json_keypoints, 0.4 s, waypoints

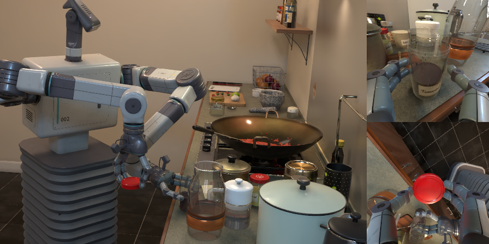R 660 -134 150, 0 0 -100, -97 -26 0, 55, tips 0 -35 145, 12 38 146, -12 36 146. L 652 91 54, 95 25 -20, 26 -97 1, 78, tips 0 48 146, 12 -47 147, -12 -46 147. Camera 1790 -896 701, -74 62 -26, 63 77 4
{"right": {"points": [660.5, -133.4, 270.2, 696.4, -123.7, 150.0, 623.7, -143.3, 150.3], "thumb": [0.0, -35.4, 145.0], "index": [11.5, 37.7, 146.4], "middle": [-11.5, 36.3, 146.2]}, "left": {"points": [538.2, 60.7, 77.3, 664.6, 44.0, 54.0, 639.1, 138.4, 53.2], "thumb": [0.0, 48.3, 145.9], "index": [11.5, -46.6, 146.7], "middle": [-11.5, -46.5, 146.5]}}

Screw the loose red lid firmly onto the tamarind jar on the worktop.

{"right": {"points": [660.1, -133.2, 270.5, 688.7, -125.7, 150.3, 630.3, -141.1, 150.6], "thumb": [0.0, -11.8, 138.6], "index": [11.5, 16.1, 142.5], "middle": [-11.5, 16.9, 142.4]}, "left": {"points": [536.0, 60.7, 68.7, 663.5, 43.3, 51.9, 638.2, 138.7, 51.5], "thumb": [0.0, 48.5, 144.9], "index": [11.5, -47.0, 146.7], "middle": [-11.5, -47.6, 146.4]}}
